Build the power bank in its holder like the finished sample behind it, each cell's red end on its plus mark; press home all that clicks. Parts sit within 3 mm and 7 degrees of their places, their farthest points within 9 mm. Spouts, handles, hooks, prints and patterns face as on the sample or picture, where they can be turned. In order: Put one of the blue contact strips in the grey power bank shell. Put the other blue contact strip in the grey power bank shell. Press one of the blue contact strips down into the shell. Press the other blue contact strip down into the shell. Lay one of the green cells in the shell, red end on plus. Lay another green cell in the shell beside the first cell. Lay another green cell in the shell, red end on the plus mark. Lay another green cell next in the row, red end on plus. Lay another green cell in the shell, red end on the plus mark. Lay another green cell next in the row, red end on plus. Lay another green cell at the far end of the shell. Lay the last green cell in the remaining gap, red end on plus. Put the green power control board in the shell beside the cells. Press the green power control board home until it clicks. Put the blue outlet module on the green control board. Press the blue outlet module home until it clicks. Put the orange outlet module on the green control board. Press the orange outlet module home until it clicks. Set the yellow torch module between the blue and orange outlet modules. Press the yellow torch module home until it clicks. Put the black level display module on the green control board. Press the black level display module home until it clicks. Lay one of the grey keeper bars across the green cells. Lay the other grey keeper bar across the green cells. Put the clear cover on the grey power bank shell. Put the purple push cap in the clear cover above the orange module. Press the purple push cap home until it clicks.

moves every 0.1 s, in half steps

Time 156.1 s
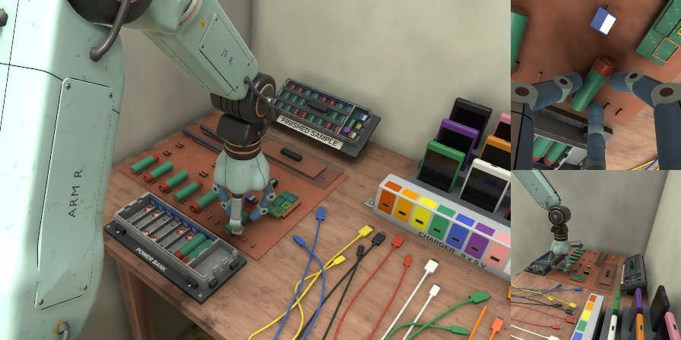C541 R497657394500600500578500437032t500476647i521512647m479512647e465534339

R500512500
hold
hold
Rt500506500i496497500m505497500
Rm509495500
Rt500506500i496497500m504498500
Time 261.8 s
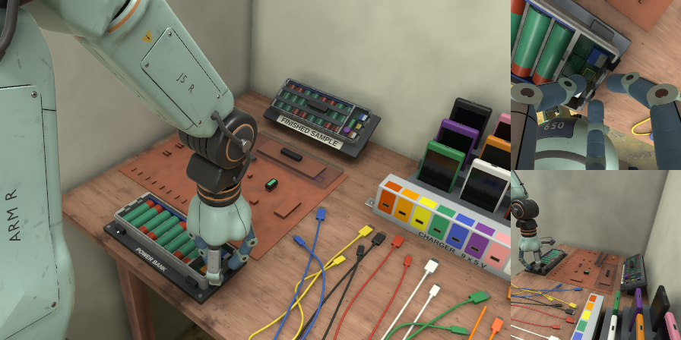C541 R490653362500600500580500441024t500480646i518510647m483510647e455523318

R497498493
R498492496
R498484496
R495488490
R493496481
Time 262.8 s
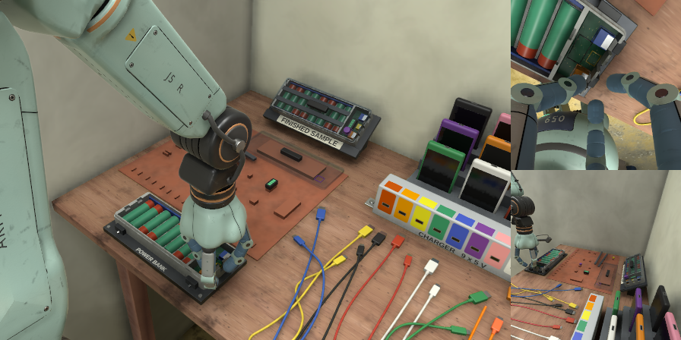C541 R488650359500600500581500441024t500480646i518510647m483510647e453522314

R500504500
R502508501
R502510504
R501508503500498500500
R500504500501496498500
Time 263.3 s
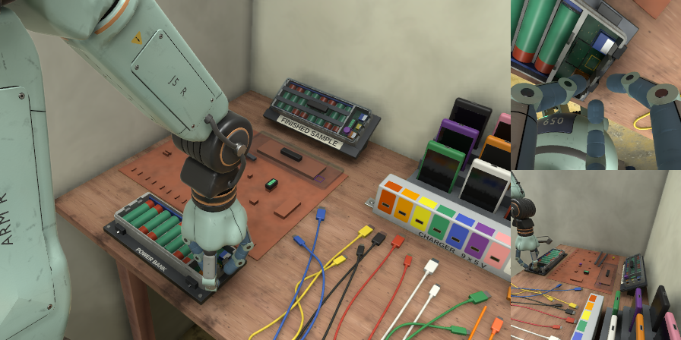C541 R488652360500600500581500442024t500481646i518510647m483510647e454523316

R499504497500494500500
R499510497
R499518497t500499501
R499524497
R502528497t500497502
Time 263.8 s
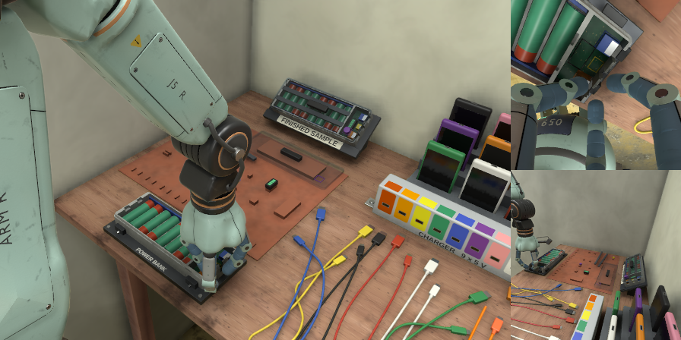C541 R488653360499600501583501444022t500483644i518510647m483510647e454523316

R503528495t500496503
Rt500495505
Rt500494506
R505526496496500495500t500493506
Rt500492506
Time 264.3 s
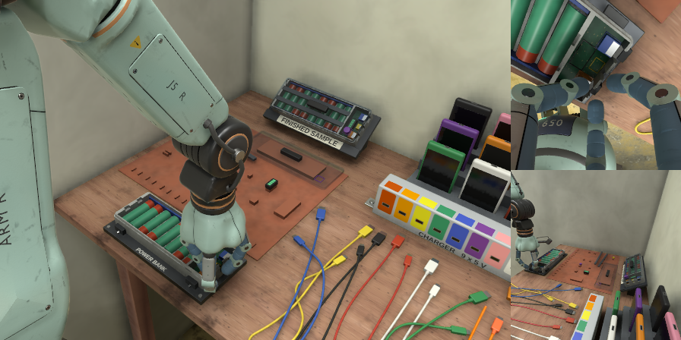C541 R488653360499600502583502444021t500484644i518510647m483510647e454523316

Rt500491506
Rt500490506
R506520494t500489506
R506512494t500488506
R503504495
R501496498t500489505
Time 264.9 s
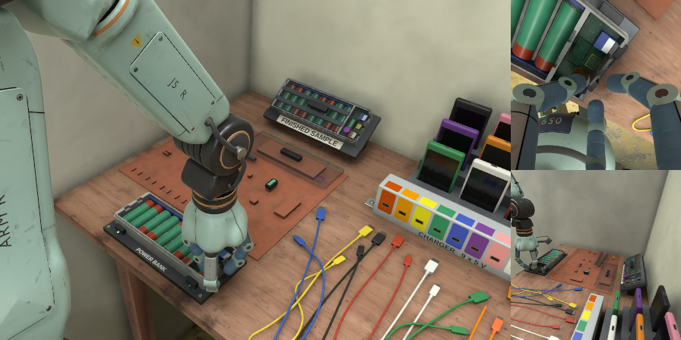C541 R489652359499600501583501444024t500479648i518510647m483510647e454522315

R498480503497496498500
R498466515499488497500t500494502
R499470547502460497500t500505497
R500482580504432498500t500508496
R499494600504416498500t500507496
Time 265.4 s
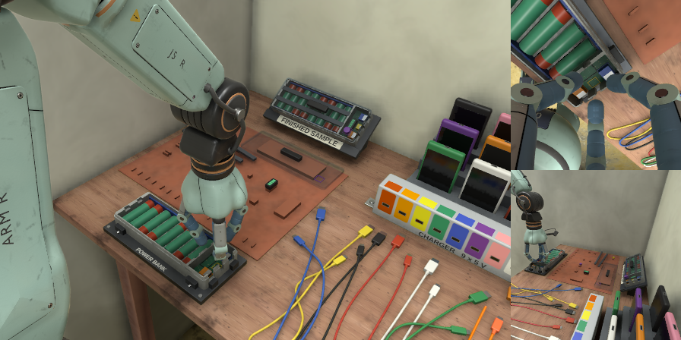C541 R488646372501600502598499478026t500478648i518510647m483510647e453523316

R498502605504412498500
R498504605505412496500
R498504605505412496500
R497504607506410494500
R498504605506410494500
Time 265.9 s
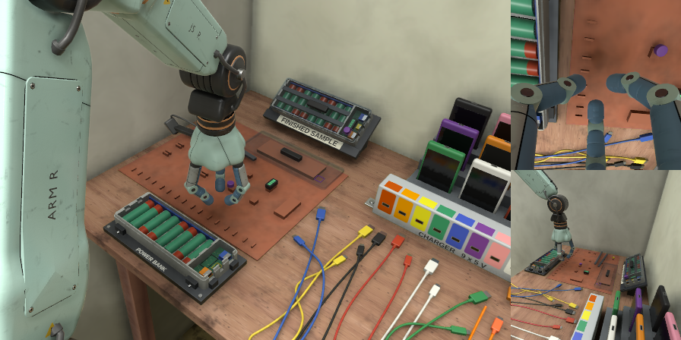C541 R487647398502600506586496551024t500480647i518510647m483510647e459529332

R499504603505410492500
R498506605505412492500
R498504605505412492500
R500504606505410489500
R500504606505410489500
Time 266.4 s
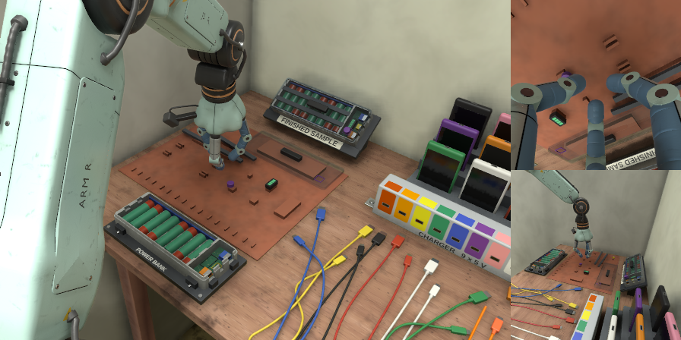C541 R487648430502599511509488599024t500480647i518510647m483510647e463540349

R498504605505410489500
R499504603506412487500
R499504603505412484500
R499504603505412484500
R499504603505414484500
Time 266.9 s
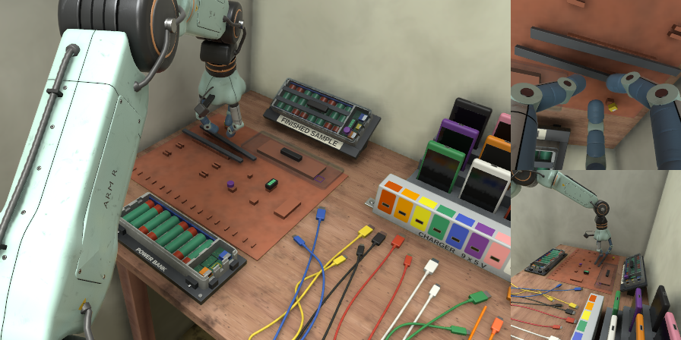C541 R486649459503599517431490572024t500480647i518510647m483510647e465557366

R499504596503420483500
R499504582502430485500
R499502563505448489500
R500502545504464493500
R502498523502482497500
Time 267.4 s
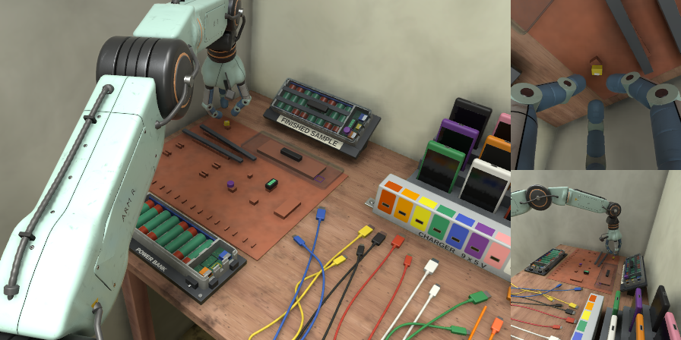C541 R486650476503598520404497529024t500480647i518510647m483510647e468580378

hold
hold
R500500500
hold
R499504502497500501500
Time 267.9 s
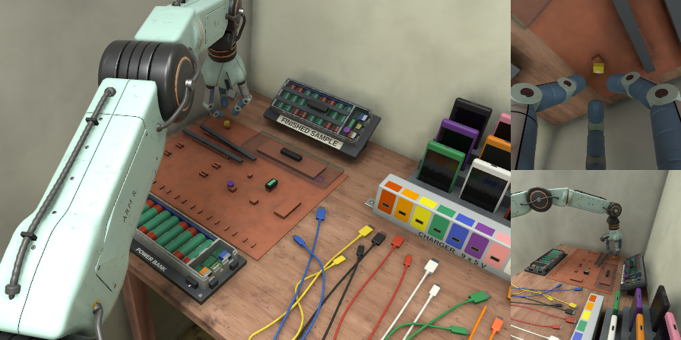C541 R486650477503598520404498528024t500480647i518510647m483510647e468582379

R500508500494502501500
R500522500493502500500
R500530500494502501500
R500530500
R500520500
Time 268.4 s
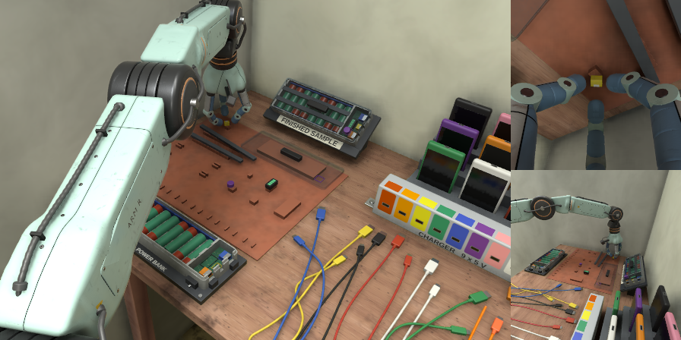C541 R486656477503599516405498530024t500480647i518510647m483510647e469590381

R500512500
hold
hold
hold
Rt500505500i495497500m505497500
hold
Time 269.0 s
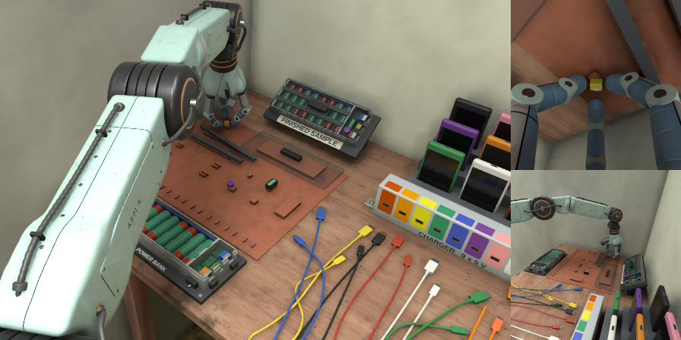C541 R486657477503599516405498530019t500482647i516509647m485509647e469590381

Rt500505500i495497500m505497500
Rt500505500i495497499m504498499
Rt500501500i497498499
hold
R500494500t500500499
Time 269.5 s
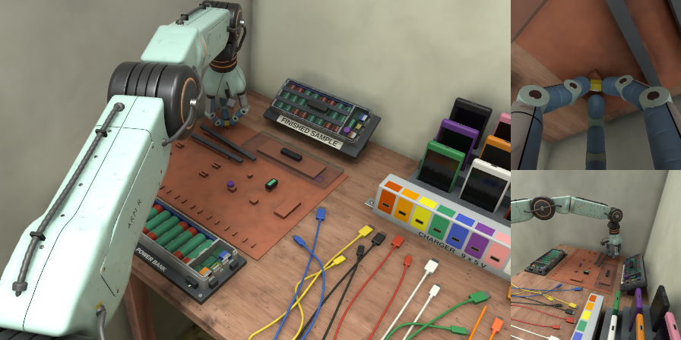C541 R486657477503599516405498530012t500485647i512508647m490506646e469590381

R500486500t500501499i499498499
R499474497
R499462494499504502500
R499464478496516502500
R502478452496532502500
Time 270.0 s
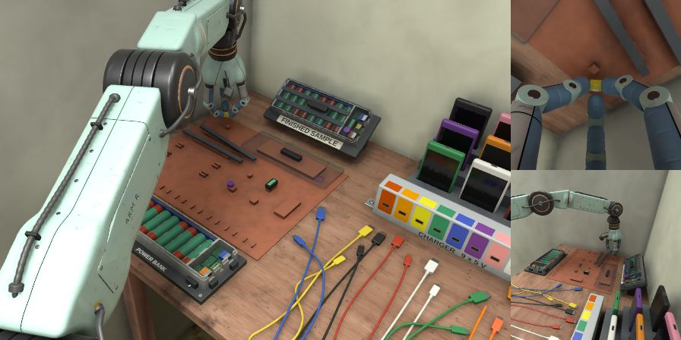C541 R486649473503599514407497538012t500485647i512507647m490506646e468585380

R502486433497542505500
R502490414496554507500
R501498400494564506500
R500500387492570505500
R501502385492570505500
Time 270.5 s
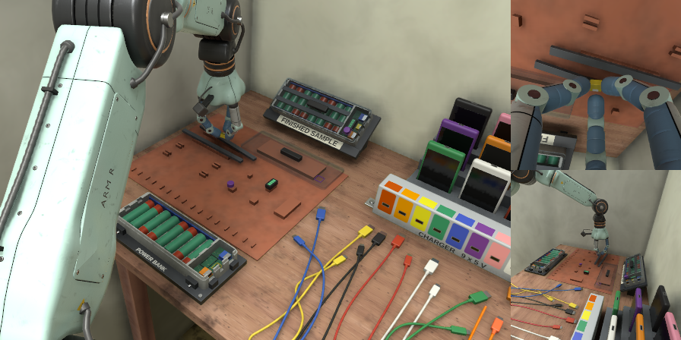C541 R486647447505600509443496582012t500485647i512507647m490506646e465555364

R503502389492572505500
R503502389492572505500
R502502386492572502500
R502502386493572500500
R502502386494574499500
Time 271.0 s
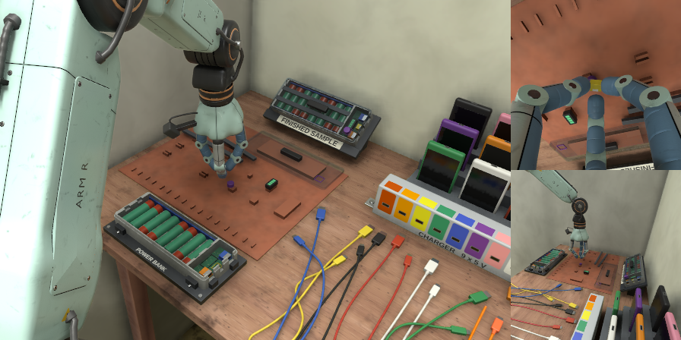C541 R488648416506600501507499600012t500485647i512507647m490506646e462539348

R502500386494574499500
R501500388492572497500
R502502391493572496500
R502502391494572494500
R503500389494572494500
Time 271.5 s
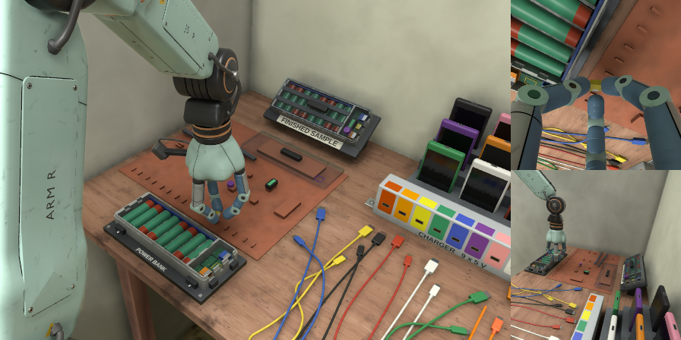C541 R488648385507599492569501573012t500485647i512507647m490506646e458529332

R503500396495566492500
R502500409495558492500
R502500433494544494500
R501500453496532495500
R501502475497518498500
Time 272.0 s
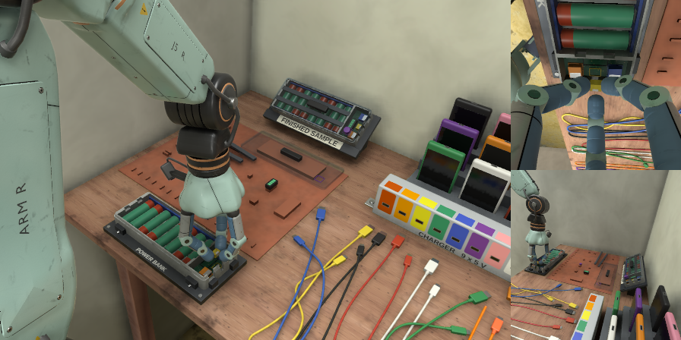C541 R489648366508599487592498538012t500485647i512507647m490506646e455524321

R500500493
R500500500
hold
hold
R500502500501498498500
R500506500504496498500
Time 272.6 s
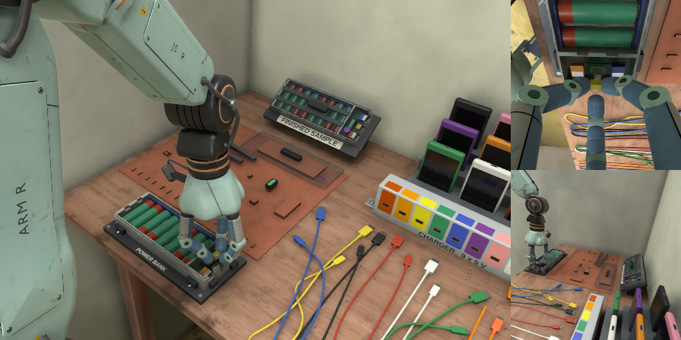C541 R489648365508599486593497537012t500485647i512507647m490506646e455524321

R502510501504496498500
R502512501504498498500
R500514500
R500514500
hold
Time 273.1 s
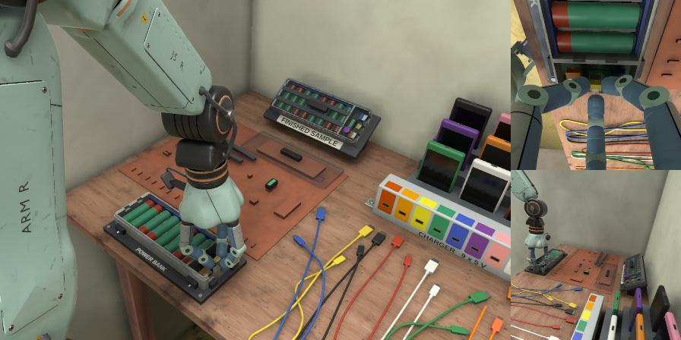C541 R489652365510599489592495538012t500485647i512507647m490506646e456524322

R500504500
hold
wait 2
Rt500501500i500499500
Rt500499500i501500500
Rt500497500i502501500m498501500
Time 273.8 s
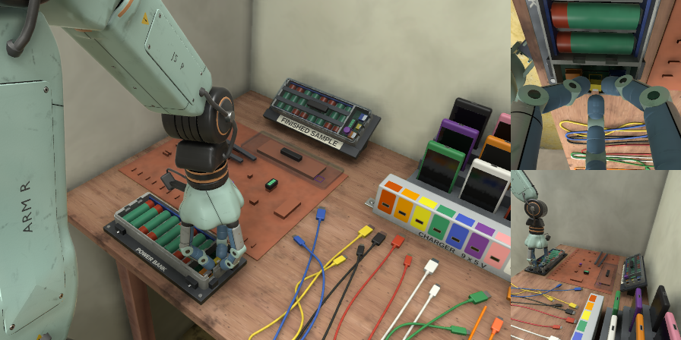C541 R489652365510599489592495538012t500485647i513508647m490506646e456525322

Rt500496500i503502500m496502500
hold
hold
Ri502501500
Ri502501500
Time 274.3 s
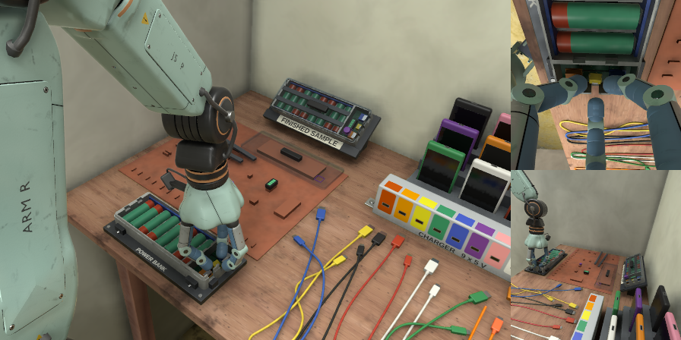C541 R489652365510599489592495538019t500481647i515509647m486508646e456525322

Rt500499500i502501500
Rt500498500i502501501
hold
Ri502501501
R500500500
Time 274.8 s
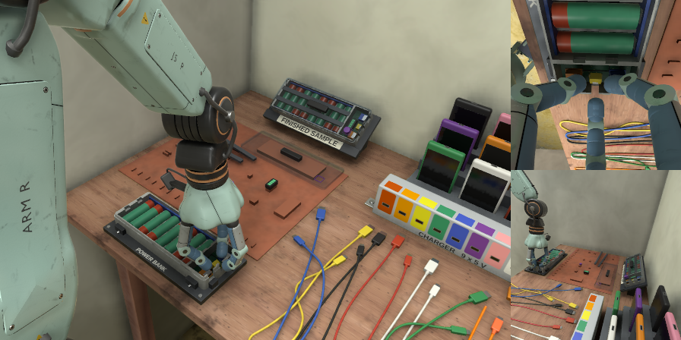C541 R489652365510599489592495538020t500480646i516509647m486508646e456525322

R500490500i503502501
R500478500500504500500
R501478498504524500500t500501500i501500500m498501500
R501486498510548499500i499499499
R502494497513564498500
